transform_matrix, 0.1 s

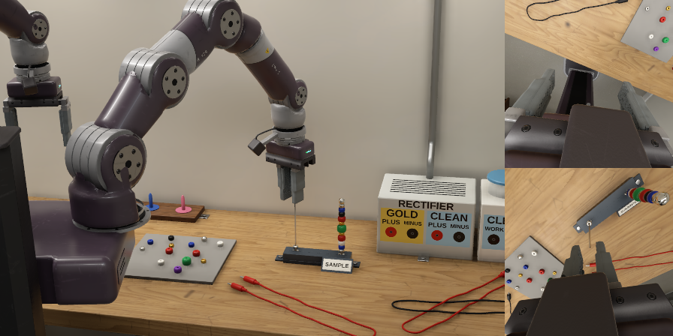R 422 -501 156, 2 -2 -100, -65 -76 0, 22. L 351 -4 316, 0 0 -100, 0 -100 0, 94. Base. Camera -1230 -461 823, 94 2 -34, 1 -100 -3
right matrix: 0.757 -0.653 0.024 0.422 -0.652 -0.758 -0.023 -0.501 0.033 0.002 -0.999 0.156; gripper: 0.022
left matrix: 1.000 0.000 -0.001 0.351 0.000 -1.000 0.002 -0.004 -0.001 -0.002 -1.000 0.316; gripper: 0.094
base: 0.000 0.000 0.000

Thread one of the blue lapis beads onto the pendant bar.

right matrix: 0.790 -0.613 0.000 0.429 -0.613 -0.790 -0.005 -0.474 0.003 0.004 -1.000 0.180
left matrix: 1.000 0.000 -0.001 0.351 0.000 -1.000 0.001 -0.004 -0.001 -0.001 -1.000 0.316
